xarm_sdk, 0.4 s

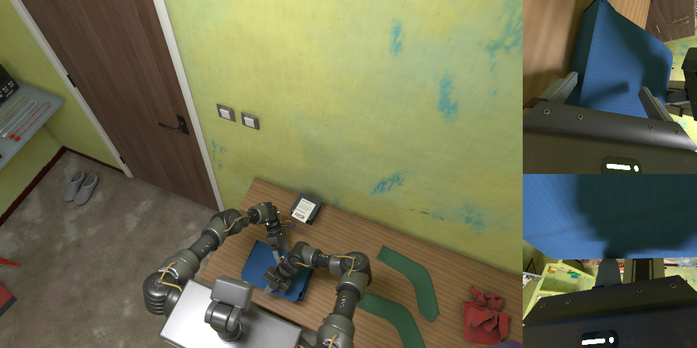R 303 29 134, -53 34 -78, -19 -94 -28, 0. L 496 28 93, -52 -53 -67, -79 0 61, 110. Base. Camera -61 -196 1793, 46 25 -85, 41 -91 -5
right.set_servo_cartesian([302.5, 29.4, 133.5, -159.9, 34.2, 0.4])
right.set_gripper_position(0)
left.set_servo_cartesian([496.3, 28.3, 92.5, 137.7, -24.7, -69.1])
left.set_gripper_position(850)
base.move(0.0, 0.0, 0.0)

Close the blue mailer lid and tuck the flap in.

right.set_servo_cartesian([323.0, 28.5, 104.0, -160.2, 17.4, -0.6])
left.set_servo_cartesian([489.9, 26.7, 92.2, 136.1, -24.2, -68.8])
left.set_gripper_position(848)
